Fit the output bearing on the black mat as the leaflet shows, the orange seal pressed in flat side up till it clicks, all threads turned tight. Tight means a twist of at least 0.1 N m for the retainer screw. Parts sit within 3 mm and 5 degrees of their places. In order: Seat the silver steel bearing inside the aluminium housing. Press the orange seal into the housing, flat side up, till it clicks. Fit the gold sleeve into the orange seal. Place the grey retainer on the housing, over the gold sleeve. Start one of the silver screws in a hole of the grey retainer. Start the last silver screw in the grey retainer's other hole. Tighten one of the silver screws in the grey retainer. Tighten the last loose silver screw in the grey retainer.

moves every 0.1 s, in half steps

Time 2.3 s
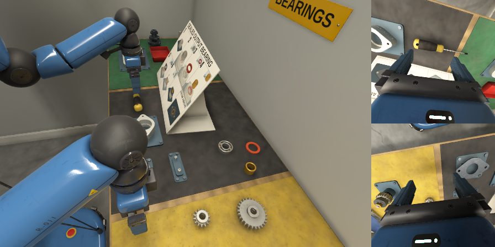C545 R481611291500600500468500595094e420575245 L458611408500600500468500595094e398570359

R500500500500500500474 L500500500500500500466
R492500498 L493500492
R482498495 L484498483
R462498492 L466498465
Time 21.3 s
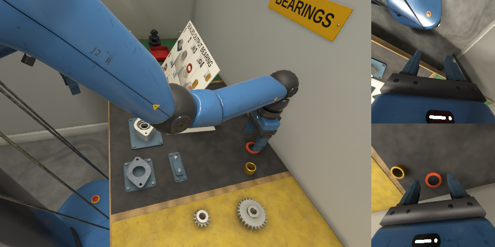C545 R569623355499600500486500599068e497560319 L403612396500600500435500576060e343564345

R519500507
hold
hold
hold
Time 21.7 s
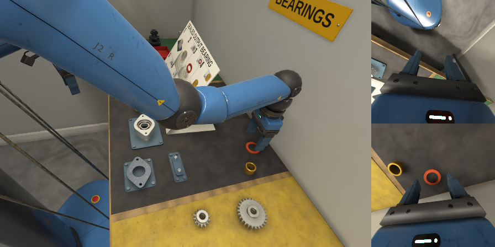C545 R571623355500600500487500599068e500558320 L403612396500600500435500576060e343564345

R500500500
hold
R502504499
R503512497
R506522498
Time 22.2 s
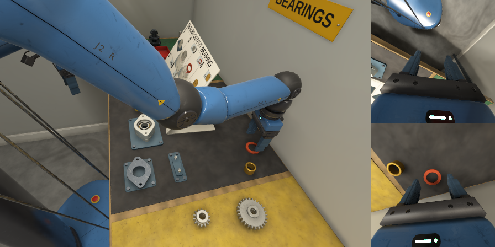C545 R571625355500600500487500599068e500558320 L403612396500600500435500576060e343564345

R509534498
R509536498
R504530499
R502518499
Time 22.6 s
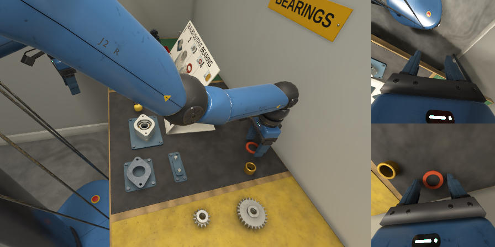C545 R573632355499600500487500599068e503555320 L403612396500600500435500576060e343564345

hold
hold
R498500501499502498472
hold
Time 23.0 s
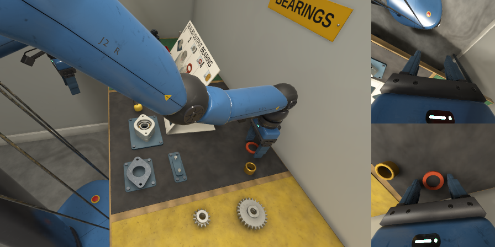C545 R573633355500600500487500599068e503555320 L403612396500600500435500576060e343564345

R500500500500500500500
hold
hold
hold
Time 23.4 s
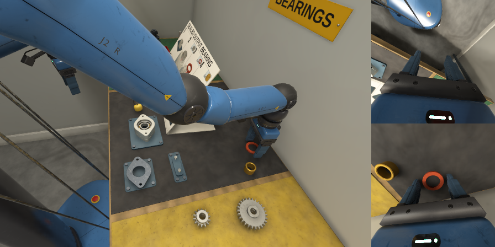C545 R573633355500600500487500599060e503555320 L403612396500600500435500576060e343564345

hold
hold
hold
hold
R500492500
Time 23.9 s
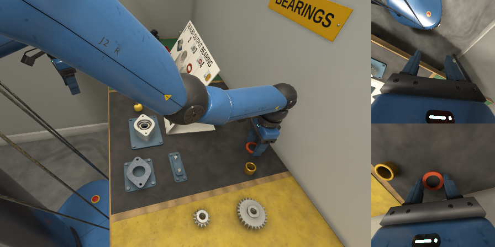C545 R573633355500600500487500599051e503555320 L403612396500600500435500576060e343564345

R500484500
R499470498
R497458500
R493452498500498500500
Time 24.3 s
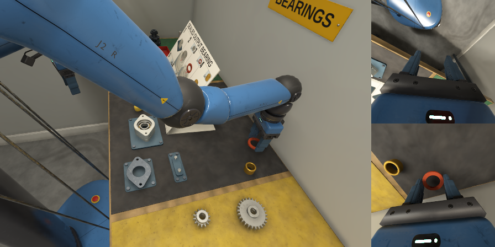C545 R572625355500600500487500599051e501557320 L403612396500600500435500576060e343564345

R480454496500496500500
R451470489500492500500
R425490483500488500500
R407500478500486500500
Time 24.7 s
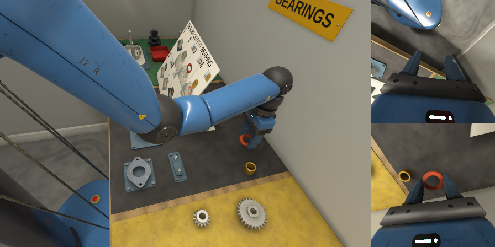C545 R560620352501600500480500598051e491565316 L403612396500600500435500576060e343564345

R395500477500484503500
R392500477500482503500
R394502475498482501500
R394504475498482501500
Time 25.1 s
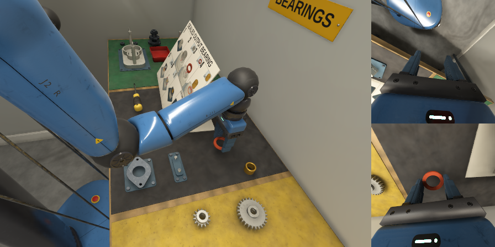C545 R537620346501600500467500595051e471574307 L403612396500600500435500576060e343564345

R394502475500482503500
R394502478501484502500
R394502478500484500500
R393500487500482500500
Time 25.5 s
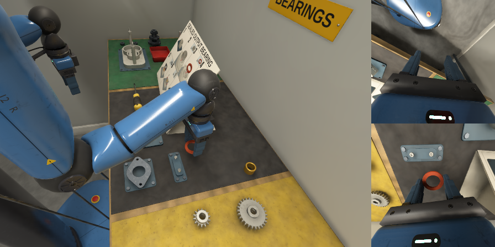C545 R513620342501600500455500589051e452578296 L403612396500600500435500576060e343564345

R397500500498480501500
R401502523500480503500
R406502544501482502500
R416500562501482502500
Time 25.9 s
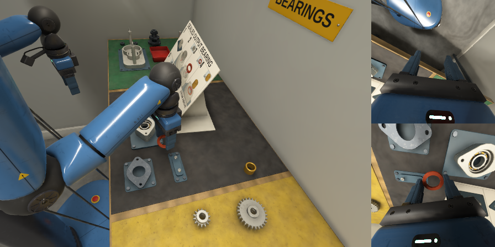C545 R491620348501600500442501582051e443577286 L403612396500600500435500576060e343564345

R424500574501482502500
R429502577501484502500
R434502573501486502500
R451500556501488502500
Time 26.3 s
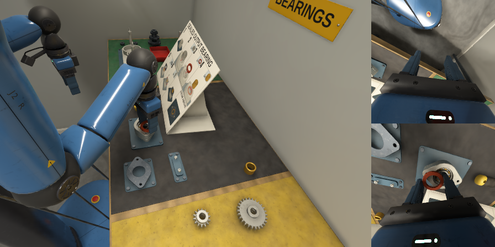C545 R476620363501600500433501574051e447578289 L403612396500600500435500576060e343564345

R469500537501492502500
R484500519
R497500505
hold
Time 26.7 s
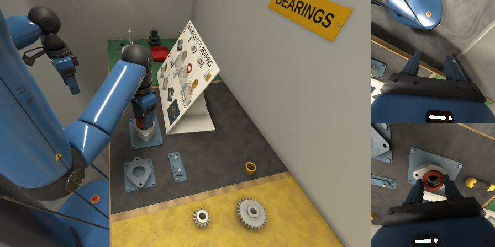C545 R473620367500600501431500573051e448578292 L403612396500600500435500576060e343564345

hold
hold
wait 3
R501500502
hold
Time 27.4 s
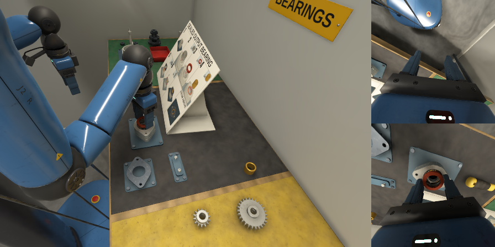C545 R473620367500600501431500573051e448578292 L403612396500600500435500576060e343564345

hold
hold
R499506498
R499512498
R500510500498494501500
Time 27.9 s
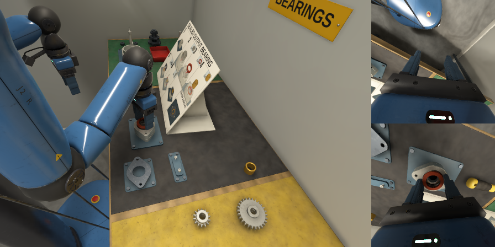C545 R473622367500600500431500572051e448578292 L403612396500600500435500576060e343564345

R500506500498486501500
R500504500500478500500
R500504500500474500500
R500504500500474500500
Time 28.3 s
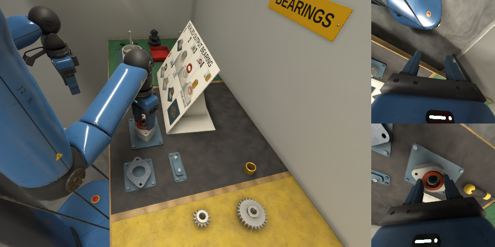C545 R473623367500600500420500559051e448578292 L403612396500600500435500576060e343564345

R500502500502476499500
R500502500500482500500
R500502500500488500510
R500502500500494500508
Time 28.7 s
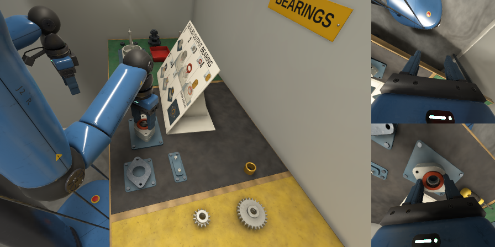C545 R473623367500600500413500549051e448578292 L403612396500600500435500576060e343564345

hold
hold
hold
hold
hold
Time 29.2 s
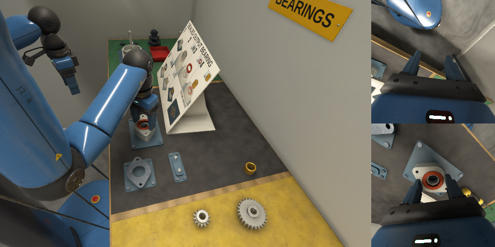C545 R473623367500600500413500549059e448578292 L403612396500600500435500576060e343564345

R500492500
R500484500
R500488500
R500496500
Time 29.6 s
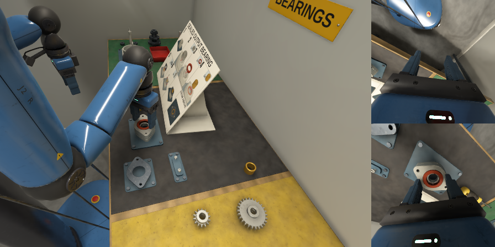C545 R473621367500600500413500549059e448578292 L403612396500600500435500576060e343564345

hold
hold
R500500500500500500462
hold
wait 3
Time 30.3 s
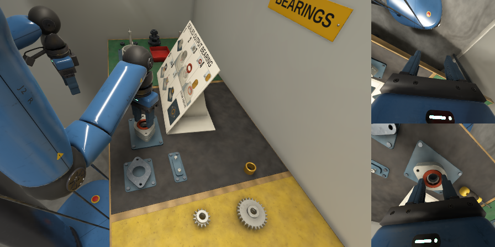C545 R473621367500600500413500549035e448578293 L403612396500600500435500576060e343564345

hold
hold
hold
hold
R500506500
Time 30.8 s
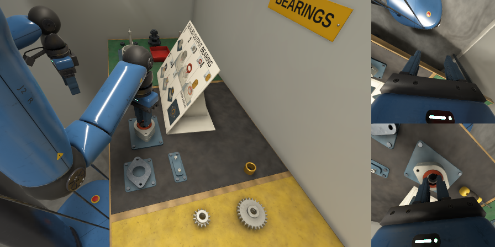C545 R473621367500600500413500549021e449578293 L403612396500600500435500576060e343564345

R500512500
R500514500
R500514500
R500518500
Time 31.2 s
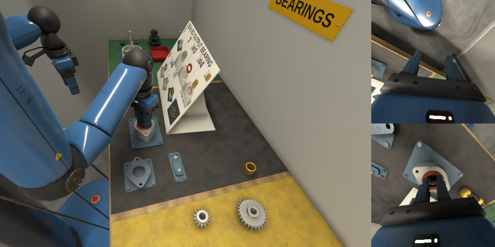C545 R473623367500600500413500549021e448578292 L403612396500600500435500576060e343564345

R500522500
R500522500
hold
hold
R500506500
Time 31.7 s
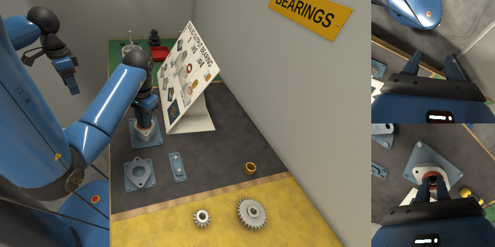C545 R473623367500600500413500549021e448578292 L403612396500600500435500576060e343564345

R502488499500500500530
R507472496
R516462491500502500500
R539474477500504500500
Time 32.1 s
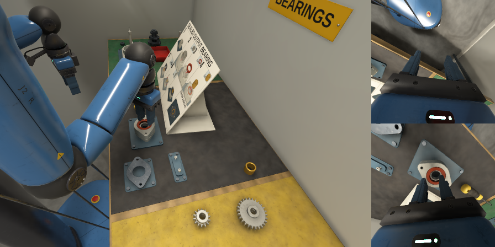C545 R476617366500600500413500550038e449578293 L403612397500600500435500576060e343564345

R564490463500504500500
R581500456500504500500
R588502452500506500500
R593504451499506498500
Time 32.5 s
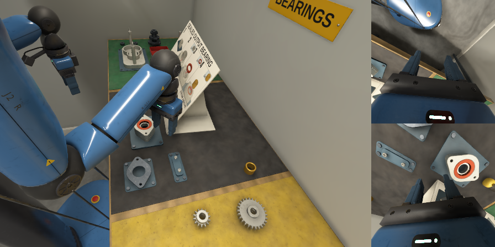C545 R494617356499600500415499553051e448578293 L403612396500600500435500576060e343564345

R594504450499506498500
R593506451499506498500
R593508454499504498500
R598508460499504498500
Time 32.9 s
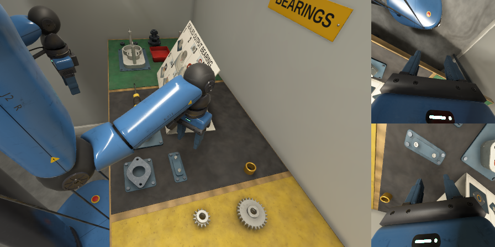C545 R515619345499600500417499556051e452578297 L403612396500600500435500576060e343564345

R602510465499506498500
R603510472499506498500
R602510475499506498500
R602508475500506497500
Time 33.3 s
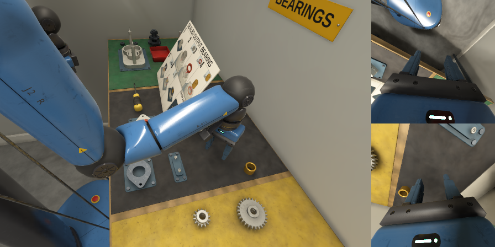C545 R538621339499600500420500560051e465576303 L403612396500600500435500576060e343564345

R602508475500506497500
R599508477499504498500
R591506480500504500500
R568504484500504500500
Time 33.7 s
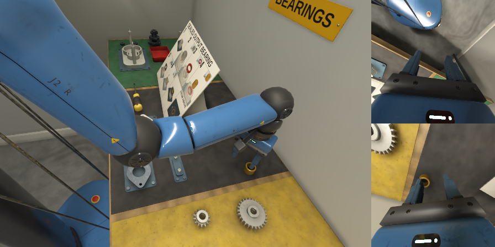C545 R558623333499600500422499563051e482571306 L403612396500600500435500576060e343564345

R542502490
R520500496500502497500
hold
hold
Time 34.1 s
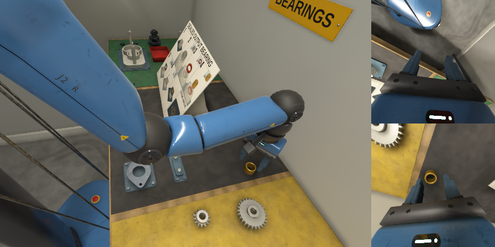C545 R562623332500600500423500564051e487569307 L403612396500600500435500576060e343564345

hold
R506512498
R512524495
R510526496
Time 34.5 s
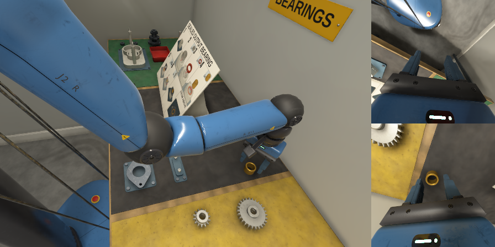C545 R563627332500600500423500564051e487568307 L403612396500600500435500576060e343564345

R504524499
R500520500
R499512498
R499504498
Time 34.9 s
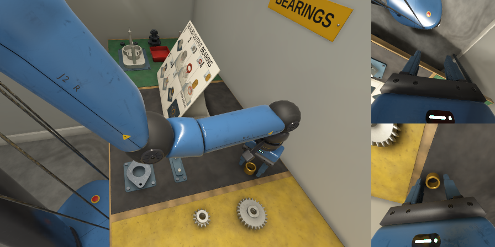C545 R564630332500600500423500564051e488568307 L403612396500600500435500576060e343564345

R500502500
R500500500500500500472
hold
hold
hold
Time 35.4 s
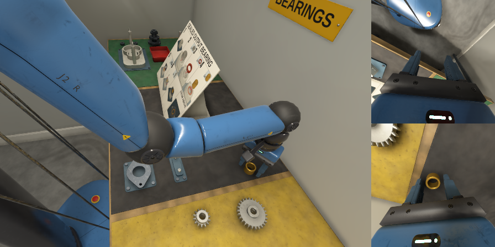C545 R564630332500600500423500564045e488568307 L403612396500600500435500576060e343564345

hold
hold
hold
hold
R500492500
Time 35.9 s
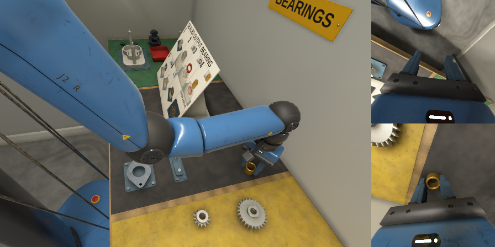C545 R564630332500600500423500564034e488568307 L403612396500600500435500576060e343564345

R500484500
R500470500
R498458501
R491450502500498500500
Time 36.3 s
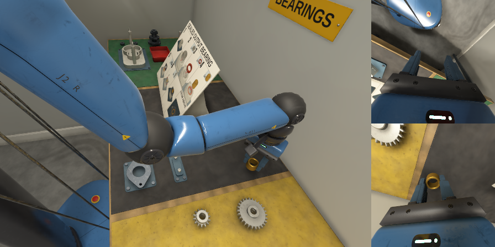C545 R563623332500600500423500564034e487568307 L403612396500600500435500576060e343564345

R481452506
R455470512498494501500
R428490518498490501500
R409498520500488500500
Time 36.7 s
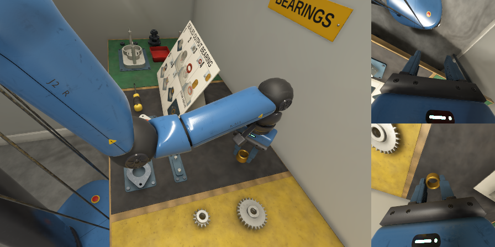C545 R551618335500600500419501559034e480572306 L403612396500600500435500576060e343564345

R399500524500486500500
R396500527501486502500
R396500527501486502500
R399500530500486500500
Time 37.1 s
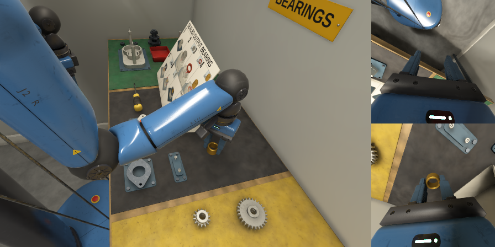C545 R528617341501600500413501550034e463576302 L403612396500600500435500576060e343564345

R398500532498486501500
R400500537500486503500
R403500541501486502500
R405502546501486502500
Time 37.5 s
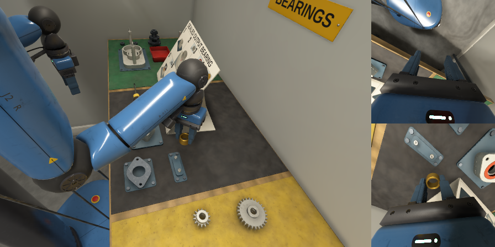C545 R506617349501600499408501540034e451578296 L403612396500600500435500576060e343564345

R404502548501486502500
R407500551501486502500
R408500553501486502500
R410500552501486502500
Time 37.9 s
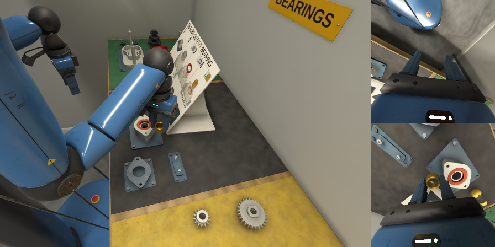C545 R485617360501600500405501530034e448578292 L403612396500600500435500576060e343564345

R416500546501488502500
R438500535501492502500
R462500523500494503500
R481500511
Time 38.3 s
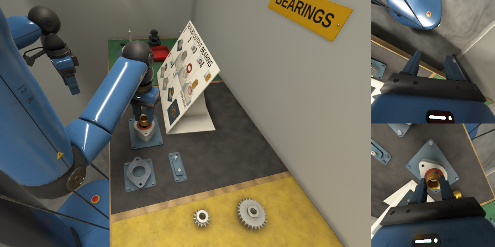C545 R473618367500600500403500524034e449578293 L403612396500600500435500576060e343564345

R495500504500500500500
R501500502
hold
hold
R500506500
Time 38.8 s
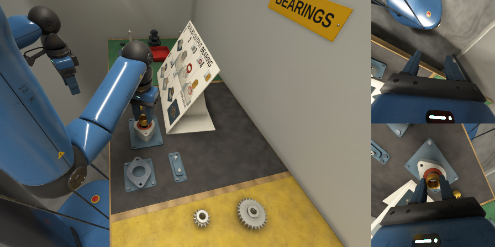C545 R473618367500600500403500524034e449578293 L403612396500600500435500576060e343564345

R500514500500498500500
R500514500500492500500
R500510500500486500500
R500508500500482500500
